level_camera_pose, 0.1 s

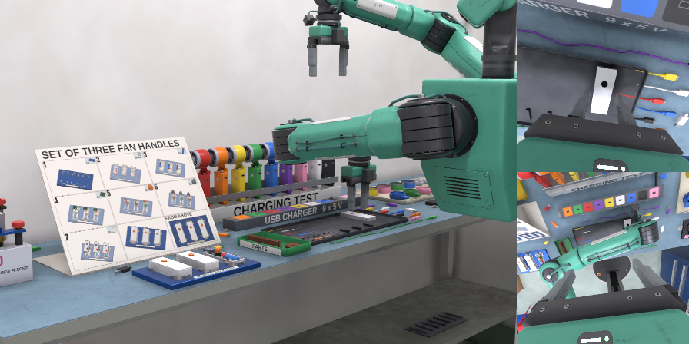R 189 20 1948, 0 100 0, 73 0 68, 110. L 294 414 2069, -1 100 0, 73 1 68, 46. Base. Camera 1255, 0 15 99, 100 0 0
R547505737500600500573500568110 L573603767499600500573501568046 B500500500

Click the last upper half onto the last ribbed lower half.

L574605767500600500573500568046
